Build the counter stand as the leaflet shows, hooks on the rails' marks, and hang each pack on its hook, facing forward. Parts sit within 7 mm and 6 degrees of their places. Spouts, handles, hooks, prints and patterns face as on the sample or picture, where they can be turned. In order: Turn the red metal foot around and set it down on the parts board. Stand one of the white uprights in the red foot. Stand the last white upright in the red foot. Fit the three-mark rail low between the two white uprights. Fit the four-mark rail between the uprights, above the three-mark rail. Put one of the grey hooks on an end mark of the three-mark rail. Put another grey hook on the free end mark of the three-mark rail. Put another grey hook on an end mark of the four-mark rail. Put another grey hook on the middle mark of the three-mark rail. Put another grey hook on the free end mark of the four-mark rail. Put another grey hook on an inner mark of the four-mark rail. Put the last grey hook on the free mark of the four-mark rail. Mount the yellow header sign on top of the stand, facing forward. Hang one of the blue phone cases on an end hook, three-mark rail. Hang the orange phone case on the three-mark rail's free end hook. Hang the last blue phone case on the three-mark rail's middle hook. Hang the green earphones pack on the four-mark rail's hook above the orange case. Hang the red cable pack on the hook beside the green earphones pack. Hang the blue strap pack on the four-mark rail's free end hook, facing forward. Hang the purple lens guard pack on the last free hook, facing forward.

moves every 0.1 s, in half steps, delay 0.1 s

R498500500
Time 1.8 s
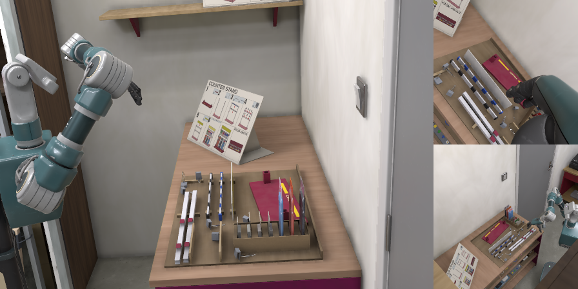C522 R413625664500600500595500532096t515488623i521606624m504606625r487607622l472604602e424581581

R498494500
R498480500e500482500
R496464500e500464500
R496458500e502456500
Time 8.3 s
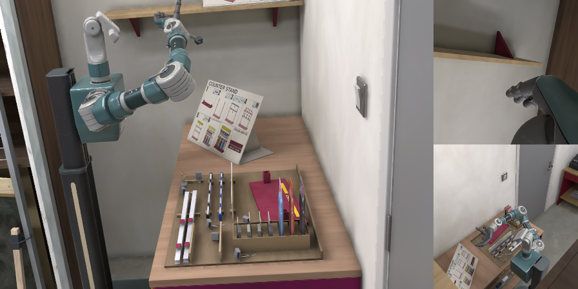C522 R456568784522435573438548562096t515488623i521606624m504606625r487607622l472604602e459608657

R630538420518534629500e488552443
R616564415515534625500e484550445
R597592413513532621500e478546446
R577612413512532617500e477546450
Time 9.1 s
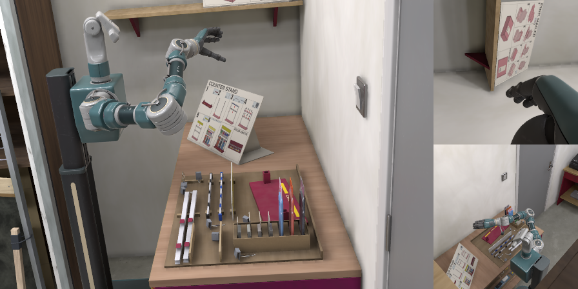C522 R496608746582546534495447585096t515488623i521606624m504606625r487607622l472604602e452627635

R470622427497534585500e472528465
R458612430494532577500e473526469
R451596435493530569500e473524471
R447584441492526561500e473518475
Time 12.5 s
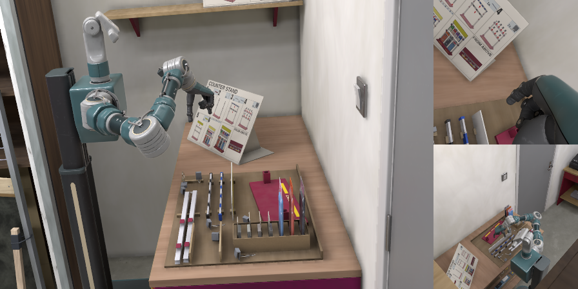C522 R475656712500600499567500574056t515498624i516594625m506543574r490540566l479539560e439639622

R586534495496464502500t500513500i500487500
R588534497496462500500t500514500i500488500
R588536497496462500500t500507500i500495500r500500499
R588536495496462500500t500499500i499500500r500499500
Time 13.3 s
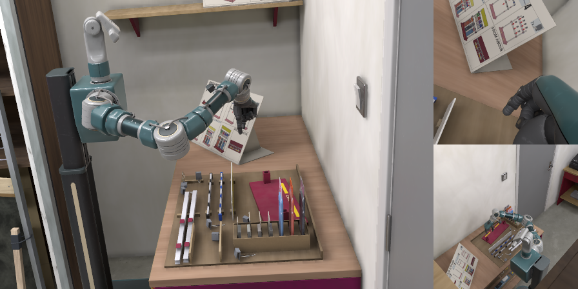C522 R512671710498600494520507598029t515516624i515576625m506543574r490540566l479539560e453648637

R584534495496462498500t500501500i499500500r500501500e549496579
R574530496496468498500i500501500e545488580
R554524498496476498500
R534512498498484496500
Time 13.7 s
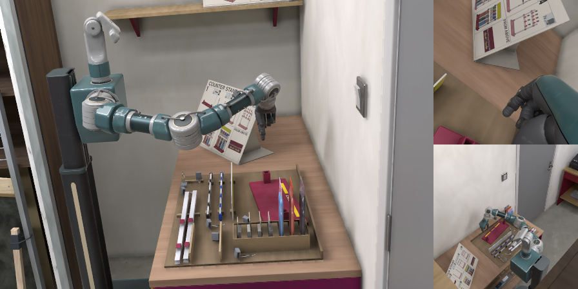C522 R529678709500600491496509599026t515518624i515575625m506543574r490540566l479539560e463647652

R514504499498492498500
R502500500
hold
R498500502500500498500
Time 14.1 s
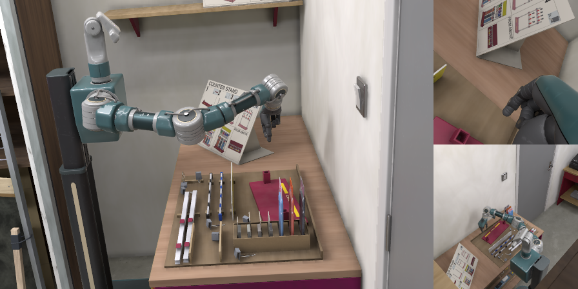C522 R533679708501599490490510599026t515518624i515575625m506543574r490540566l479539560e465645659

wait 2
R496512500
R494528501
R492552499498502500500
R490568499
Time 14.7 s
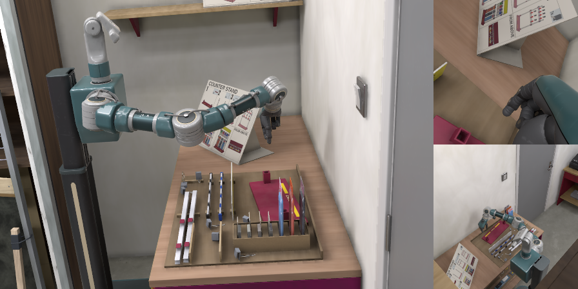C522 R532682708501599490490510599026t515518624i515575625m506543574r490540566l479539560e465647658

R488578499
R488574499498500500500
R492560499
R494540501e496514500
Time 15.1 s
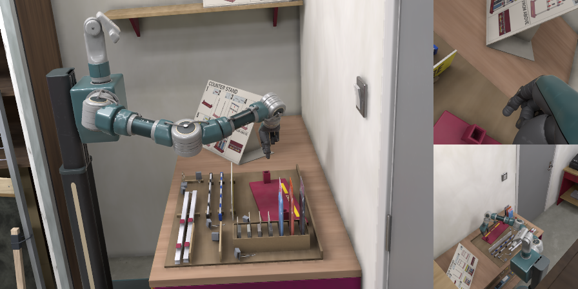C522 R531697707501599489491511599026t515518624i515575625m506543574r490540566l479539560e463655656

R494520503
hold
hold
hold
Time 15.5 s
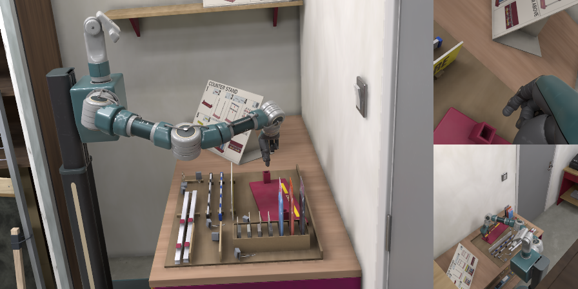C522 R530703707501599488491512599026t515518624i515575625m506543574r490540566l479539560e462657655

hold
R498512502
R496526502500500502500
R496538502
R498542500
R498542500
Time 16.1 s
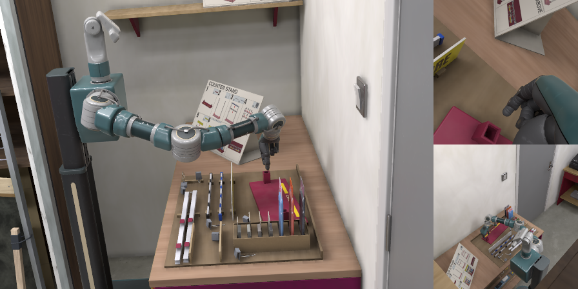C522 R530707707500599488491512599026t515518624i515575625m506543574r490540566l479539560e462659656

R498540502
R498536502
R498530502
R496518502
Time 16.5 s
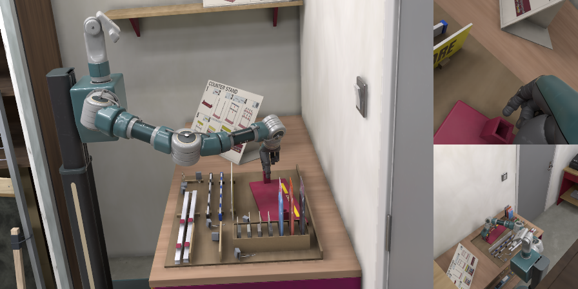C522 R530716707500599488491512599026t515518624i515575625m506543574r490540566l479539560e461663658

hold
hold
Rt500503500i500498500
Rt500505500i500496500
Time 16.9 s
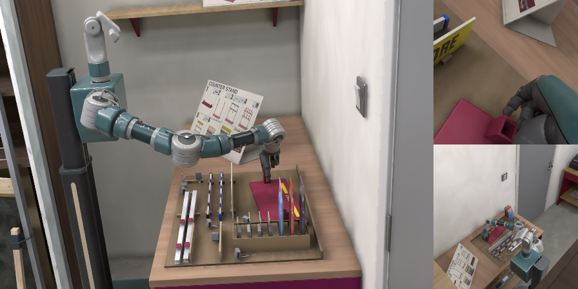C522 R530719707500599488491512599026t515518624i515575625m506543574r490540566l479539560e461664658

Rt500505500
Rt500504500i500496500
Rt500504500i500496500
Rt500504500i500496500
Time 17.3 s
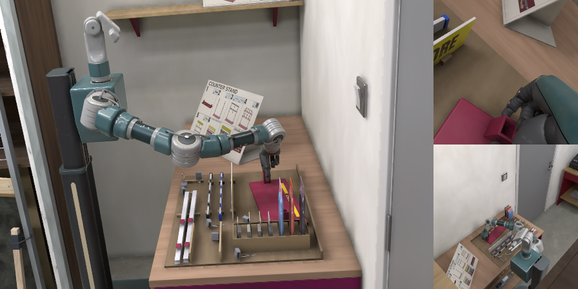C522 R530718707500599488491512599019t515523624i515571625m506543574r490540566l479539560e461664658

Rt500504500i500496500
Rt500504500i500496500
Rt500499500i500496500
Ri500496500
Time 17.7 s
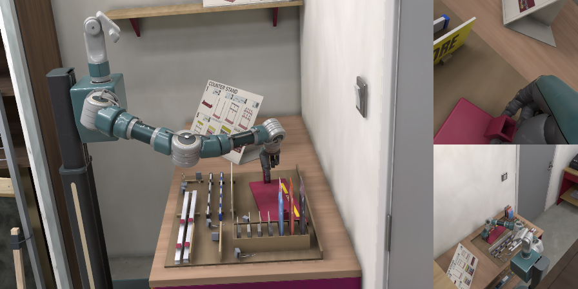C522 R530718707500599488491512599013t515527625i516566625m506543574r490540566l479539560e461664658

Ri500496500
Ri500496500
Rt500507499i500495499
Rt501518496i502485495m500500498r500500497l500500498
Rt502528490i504476489m500500497
Rt503529489i505473488m500500497r500500497l501500497
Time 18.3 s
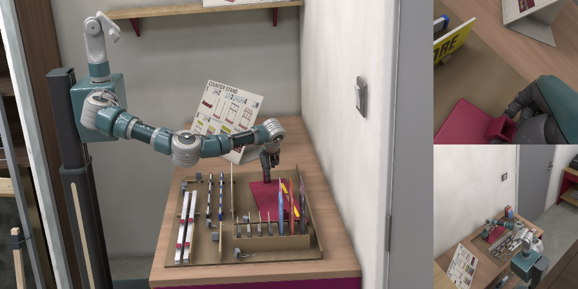C522 R530718707500599488491512599011t515527624i515562625m506543574r490540566l479539559e461664658

Rt503530489i505472488m500500497r500500497
Rm500500497r500500497l501501497
Rm500500497r500500497
Ri504472487m500500497r500500497l500500498
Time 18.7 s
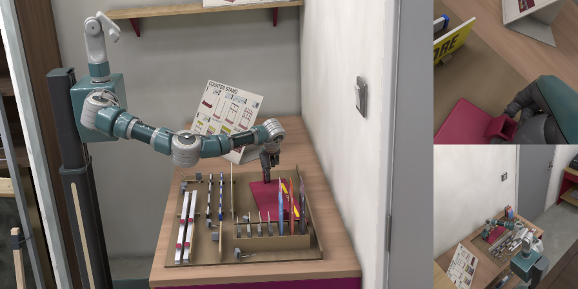C522 R530718707500599489491511599010t516528624i516561625m506544570r490540562l479539556e461664658

Rm500500497r500501497l500500498
R498498502
R498494500502500500500m500500497r500501498l500501498
R498488498504500500500
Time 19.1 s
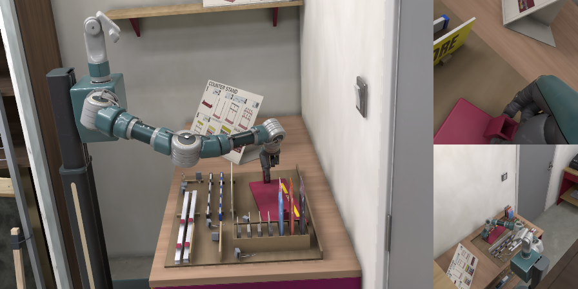C522 R530718707500599489491511599010t516528624i517561625m506544566r490541558l479540553e461664658

R498480496506500499500
R498476496506500499500m500501498r500501499l500501499
R498476496506500501500
R498474498506498501500
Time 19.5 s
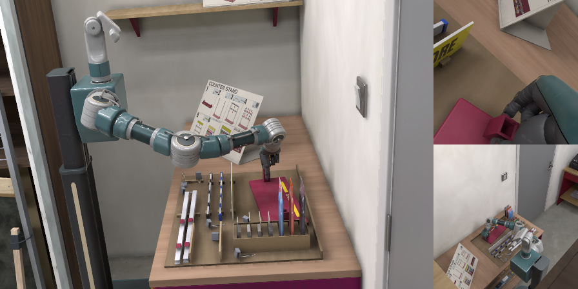C522 R530716706500600493491507599010t516529624i517562625m506544564r490541557l478541552e460664656

R500480500r499501499
hold
hold
R498488500502500500500
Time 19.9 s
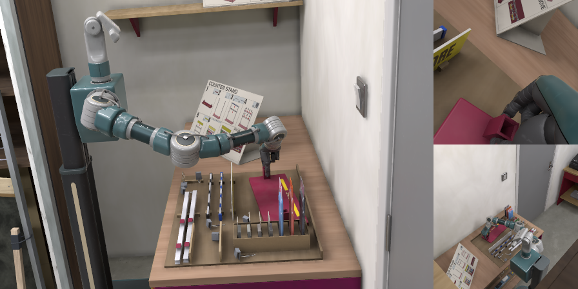C522 R530713706499600496490504599010t516528624i517562625m506545563r490543556l478542551e460664656

R498478496506500499500
R497470494510500501500
R497466492512500501500e501490492
R499458490514500501500e501486490
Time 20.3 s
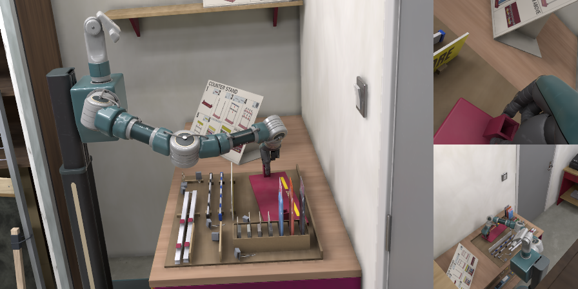C522 R530710705499600500490500600010t516528624i517562625m506545563r490543556l478542551e460663655

R499452486516500502500e497486490
R498444482518500502500
R500440478520500502500
R501432472524500501500
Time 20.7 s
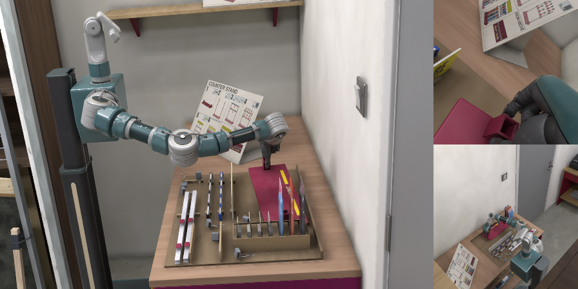C522 R530702703498599511491488599010t516529624i517562625m506545563r490543556l478542551e459661652

R500428466526500501500
R500424458526500503500
R501422454526500503500
R501418454526500503500
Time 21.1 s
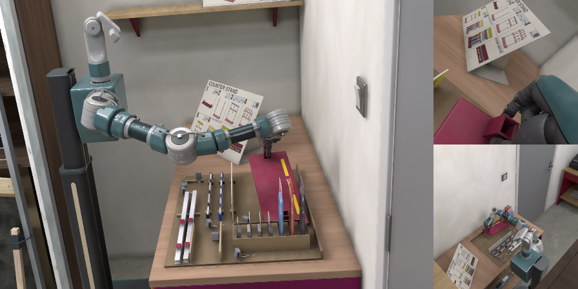C522 R531687697497596529491470595010t516529624i517562625m506545563r490543556l478542551e459658649

R502414458526500503500
R499410470528498503500
R496406484530500501500
R500410496530502501500t504531488i504474488
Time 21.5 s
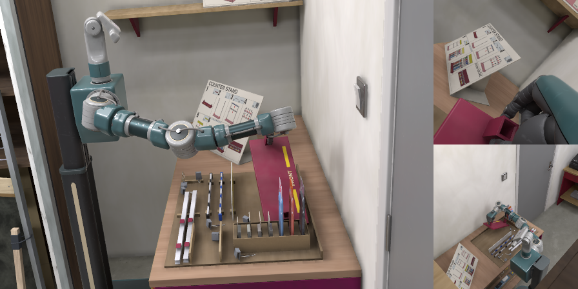C522 R532671687494588548493452587011t516527625i517560625m506545562r490543556l478542551e460652649

R504420500530506501500
R512434503528512501500i504476489e505480508
R514448502526516501500e500492498
R512460501522516500500e495504492
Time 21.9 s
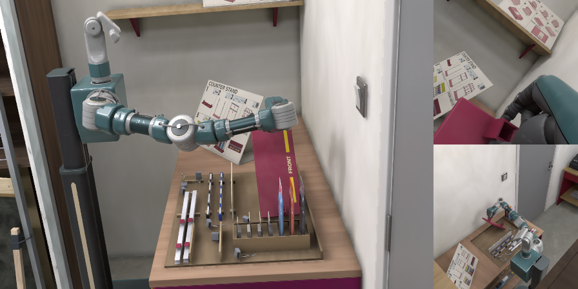C522 R534655687496575566497433575012t516525625i516559624m506545562r490543556l478542551e462648651

R506468501520514498500t502534487i504478490e489512489
R502476502516514500500e491520489
R500476502514512499500e489518491
R500482502512510499500e491516495
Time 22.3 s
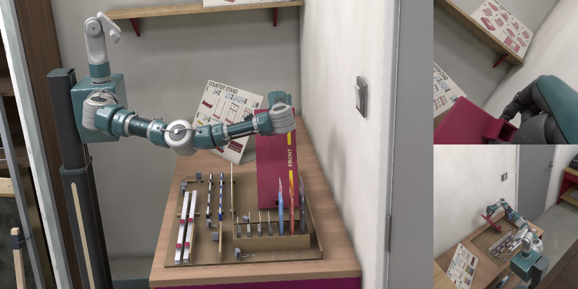C522 R538648687504563577504422563012t517525625i518558624m506545562r490543556l478542551e459652647

R498482502510510497500e493514493
R496482502508508499500e489514495
R496482500508508499500e493510495
R496482500e500500500
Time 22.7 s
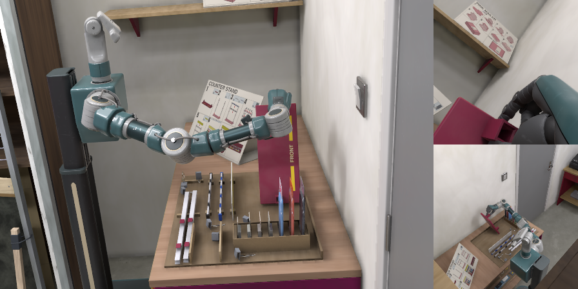C522 R539646688510556582508417555012t517524625i518558624m506545562r490543556l478542551e457657645

R496480502e502490502
R496478504498506498500e493496495
R496478502498514498500e484506482
R496484502498524500500e468520467
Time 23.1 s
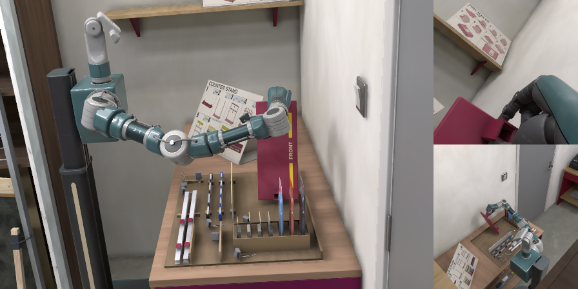C522 R539643688514554583510416553012t517524625i518558624m506545562r490543556l478542551e456658643

R496490504498532500500e458532460
R499492506498538500500e453532459
R499490508498540498500t503535487i501479491e454526461
R499490510498540498500e456518462
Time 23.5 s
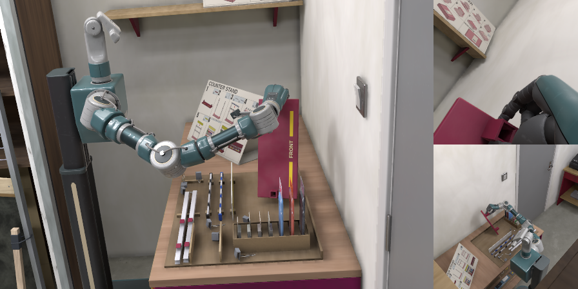C522 R540641688531554578520416550012t516524625i518558624m506545562r490543556l478542551e447664635

R499492512498538500500e460510466
R501492512500538500500t500535487i493479490e464500468
R501492512498534498500e471490471
R499492510498528498500t503535486e479484476
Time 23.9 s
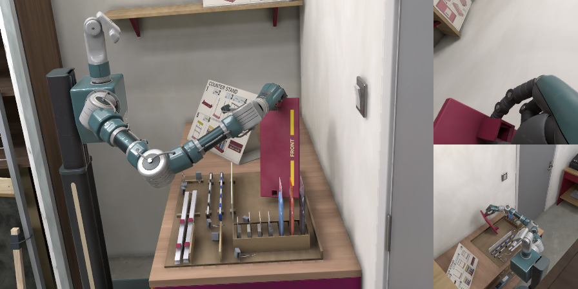C522 R542641690551554567533416543012t518524625i527557624m506545562r490543556l478542551e439667628

R499490508498520498500t506535486i499480490e486480481
Re493488491
R496490502500504500500
hold
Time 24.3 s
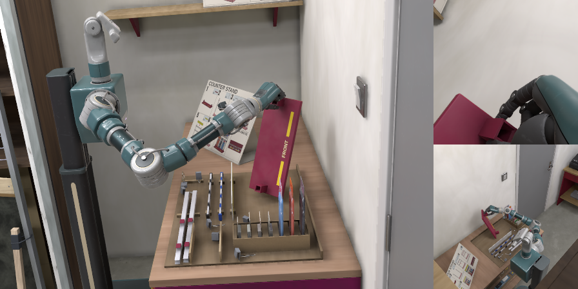C522 R542641691561554559538416538013t521524625i523557624m506545562r490543556l478542551e435664624

hold
hold
hold
Rt504536486i496479490
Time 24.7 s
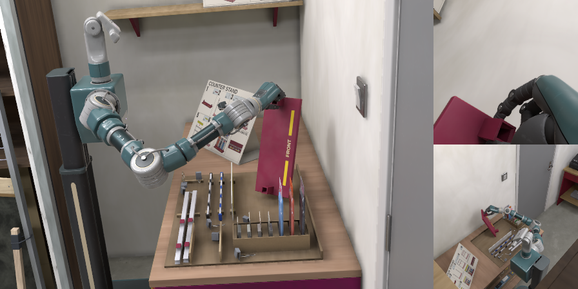C522 R543641691561553559538415537012t519524625i525557624m506545562r490543556l478542551e435664624

R494492503
Rt507536486i498480491
Ri503483493
R494494503498500502500
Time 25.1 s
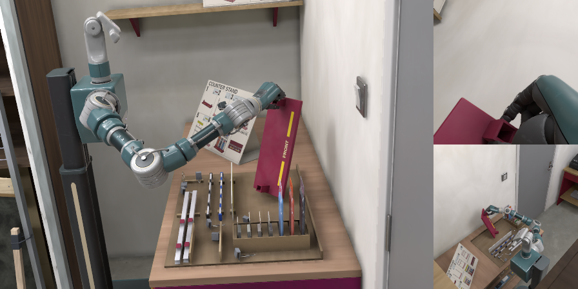C522 R543641691561553559538415537012t518524625i516557624m506545562r490543556l478542551e435664623

R496494500
R498494502498504502500t500535487i503482493
R498494504498510502500
R497494508498514502500
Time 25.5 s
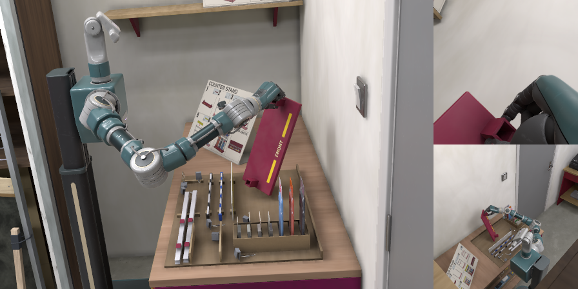C522 R543641691561554558539416537012t521524625i516558624m506545562r490543556l478542551e435664623

R497494510498516502500
R494492517500514500500e497468488
R491490527498508498500e507524513
R494492517500512500500e514582539
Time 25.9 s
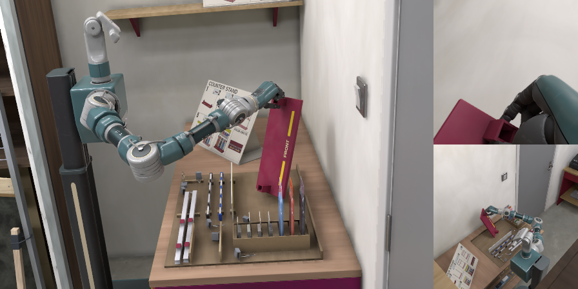C522 R543641692567554551542416533012t516524625i516558624m506545562r490543556l478542551e433657620

R500498502500524504500e514602553
R504498498500532502500e515594561
R501490506500534500500
R499490514500536500500t500535486
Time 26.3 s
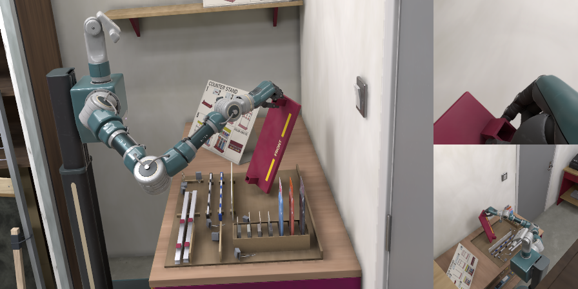C522 R544641695573554541546416528012t521525625i516558624m506545562r490543556l478542551e436675630

R500492518500538500500
R500494522498540500500
R499494524498542500500
R497492524498542500500
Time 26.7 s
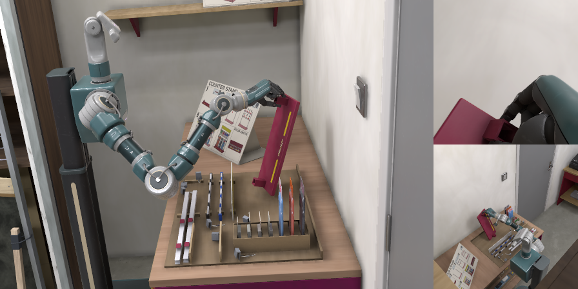C522 R545641697582553521552416514012t516525625i516559625m506545562r490543556l478542551e441688647

R497492526498540500500
R499494526498540500500
R499494526498540502500e525508582
R497494526498540502500e528490553
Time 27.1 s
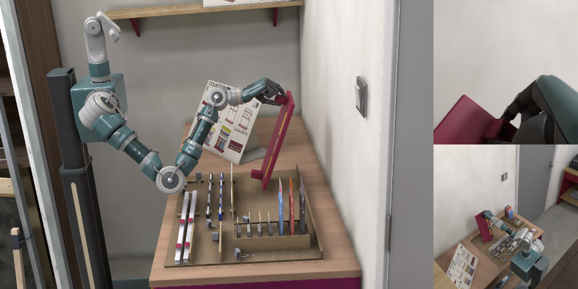C522 R545641700585553497553415499012t518525625i516558625m506545562r490543556l478542551e445695666

R497494524498540500500e531474529
R496494523498542500500e536462518
R497494524498540500500e540454520
R495492525498540500500e542448520
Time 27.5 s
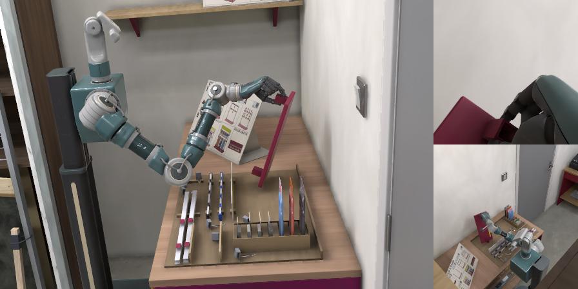C522 R545641704580553473550415484012t517525625i516559625m506545562r490543556l478542551e451691675

R494494521500540502500e538454534
R494494519500540502500e530464553
R496498521500540502500t502535486i504481492e523470564
R496496519500540500500e521468564
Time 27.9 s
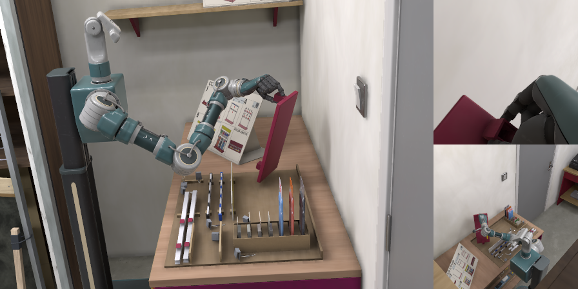C522 R545641707570552451543415471012t518525625i516558625m506545562r490543556l478542551e458683682

R494496517500540500500e522458554
R492496515500540502500e527442541
R492496515500540502500e528430537
R493496513500538502500e524432540
